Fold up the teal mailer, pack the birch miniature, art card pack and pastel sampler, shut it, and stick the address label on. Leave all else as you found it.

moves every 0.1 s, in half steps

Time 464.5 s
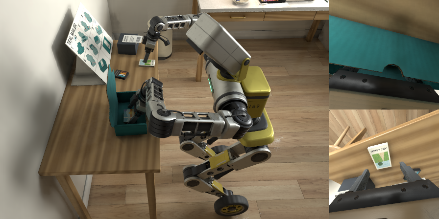C546 R471730570469595502493500400086e551693601 L456740466444583495509500400097e496674401

R504548507 L506422500
R504550507501502499500 L508404500e519452491
R501540501 L507404496e522450491
R501526499500500500500 L508406479e526454476
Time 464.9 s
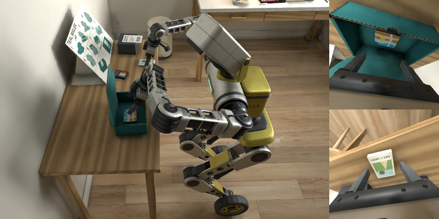C546 R471739571470595503492501400086e553694601 L457721466444583495509500400097e500665399

R500514500499500501463 L513414458500500500460e531462457
R500506500 L517438433500500500460
L518462413500498500460
L517476403500498500460
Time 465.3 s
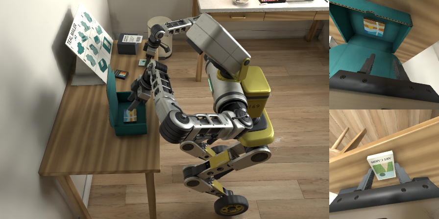C546 R471741571469595502492500400057e554695601 L461706450444583495509501400034e507660385

L518482402497500500460
L517484403497500500481e557510417
L516484411e558512427
L511492447e536510456
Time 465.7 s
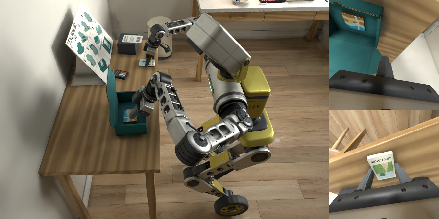C546 R471741571469595502492500400057e554695601 L465703432444583495509500400000e519663367

L504498483
hold
hold
R500464500 L500498494500516500500
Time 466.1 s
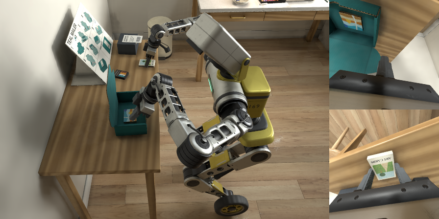C546 R472741571470595502492500400057e554695601 L465703430444583495508500400000e521663365

R500428497500498500500 L502496490500532500500
R496410484501496499500 L503496486500538500500
R494414470 L500498489500538500500
R492428447500496500500 L500498489500538500500
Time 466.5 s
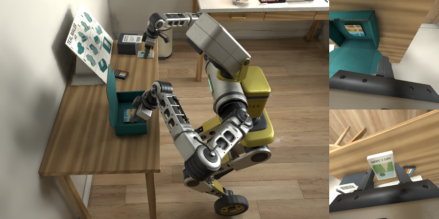C546 R471722566469595502494500400057e549691600 L465702427445583512479500402000e526669358

R489444429500496500500 L502496487500538500500
R486466415500496500500e443458482 L503496489500538500500
R485484407500496500500 L502496490500538500500
R487492406500496500500 L503498489500538500500
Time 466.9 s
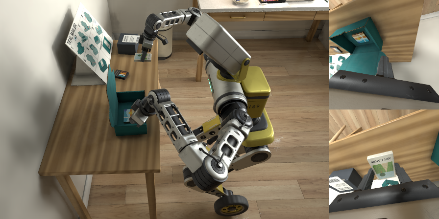C546 R468715550469595502497501400057e536683597 L466701425450583525455500411000e532674353

R487496403499496499500 L502498487500538500500
R487496403497496500500 L502496487500538500500e515512489
R485496405499496501500 L502496490500538500500e512508492
R485494405500496500500 L502496490500538500500e507510493
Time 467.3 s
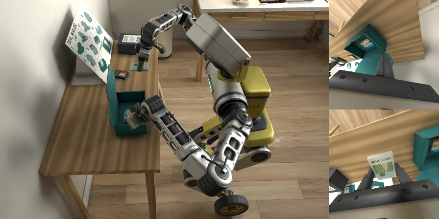C546 R465714529469595500500500400057e522675588 L466700422459582539432500427000e535677350

R485494405500496500500 L502498487500538500500e503508497
R485496405500494500500 L503498489500538500500e499510499
R485496407 L503496489500538500500e493510501
R484496406497496500500 L502496490500540500500e490504504
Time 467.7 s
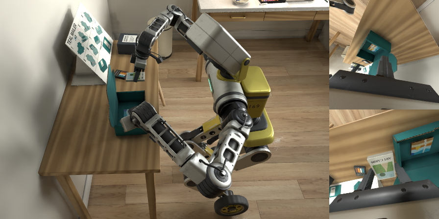C546 R461713505470595500503501400057e508668574 L467699419473582551412500453000e535679350

R485496405499496501500e455476425 L502496490500536500500e488504505
R488500405500496500500e459476421 L502498493500522500500
R488504405500496500500
R490510406499496501500
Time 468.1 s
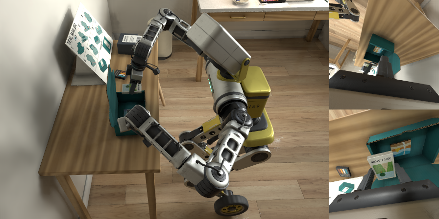C546 R459714486470595499506501400057e498664556 L467699418480582554406500466000e533680351

R492516406499496501500
R495520415499496501500
R497520429500496500500
R497512459
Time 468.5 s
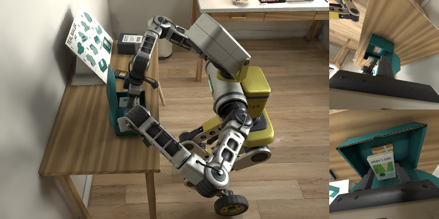C546 R458718467470595498509501400057e492665540 L467699418480582554406500465000e533680351

R501504486
hold
hold
hold
hold
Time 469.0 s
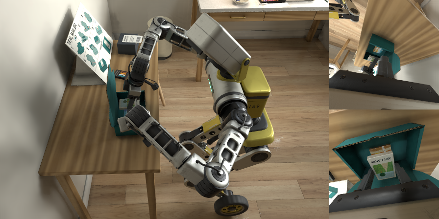C546 R458718466470595498509500400057e492665538 L467699418480582554406500465000e533680351

R498514504e501500504
R497530508500498500500e500506508
R497546506
R499556501
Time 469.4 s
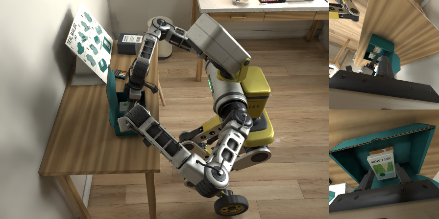C546 R457724467470595497510500400057e491667539 L467699418480582554406500465000e533680351

R500562500
R501560501
R501544501
R500524500
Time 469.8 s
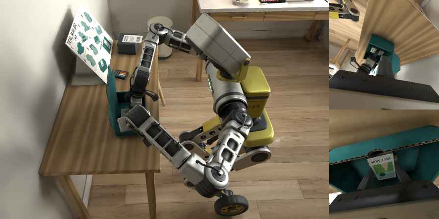C546 R457737467470595497510500400057e489673539 L467699418480582554406500465000e533680351

R500510500
R501502499500500500518
R500502500
hold
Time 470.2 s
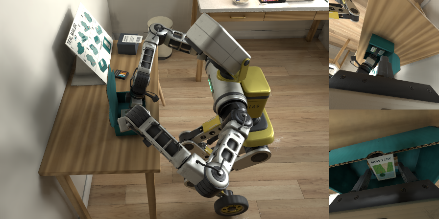C546 R457738467470595497510500400075e489674539 L467699418480582554406500465000e533680351

hold
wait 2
R501462499
R503424500e513460502
R503404503500502500500e517450504
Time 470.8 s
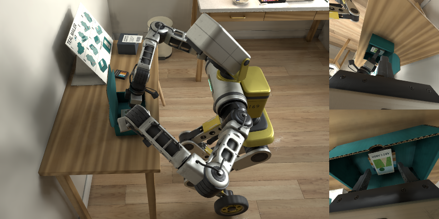C546 R457732467470595497510500400075e490670539 L467699418480582554406500465000e533680351

R500404508500504500509e518454505
R497412530500508500500
R498428557500512500500
R497458579500512500500
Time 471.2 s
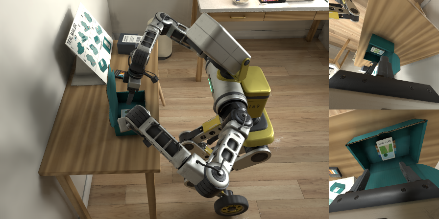C546 R457711474470595499504500400084e495662544 L467699418480582554406500465000e533680351

R493486593500512500500
R493502599500512500500
R492506600500512500500e532512576
R492508600501510499500e537512572
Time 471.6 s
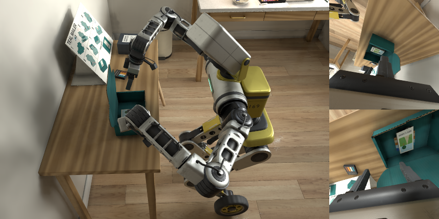C546 R456709495469595501495499400084e501664561 L467699418480582554406500465000e533680351

R493506599501510499500e538516568
R493506599500512500500e540520564
R492508600500512500500e541522560
R485508598500512500500
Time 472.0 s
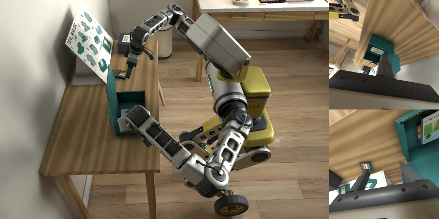C546 R454711517470595504487499401084e510668576 L467699418480582554406500465000e533680351

R472506591501512501500
R448510573503512500500
R427520554501512499500
R432542544500512500500
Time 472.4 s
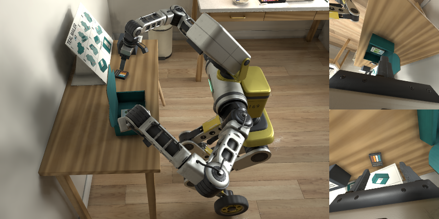C546 R444714534471595507478500402084e512672580 L467699418480582554406500465000e533680351

R447564543501512501500e489518497
R467572541501512501500
R482564536500508500500
R493540522500504500500
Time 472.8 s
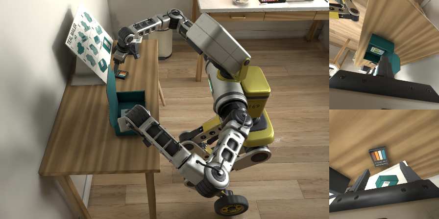C546 R436728543472595509470500405084e510677580 L467699418480582554406500465000e533680351

R498514507
hold
hold
R501524504500502500500
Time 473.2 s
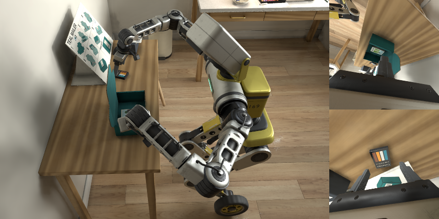C546 R436729544471595510470500405084e511678580 L467699418480582554406500465000e533680351

R502548509500504500500
R501552507
R501540501
R501526499
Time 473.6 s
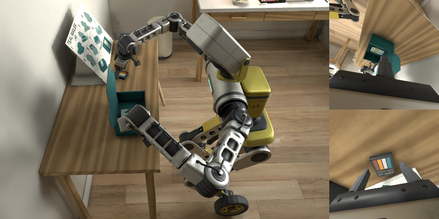C546 R436740545472595510468501405084e511682581 L467699418480582554406500465000e533680351

R500516500
hold
R500502500
R500500500499500501464
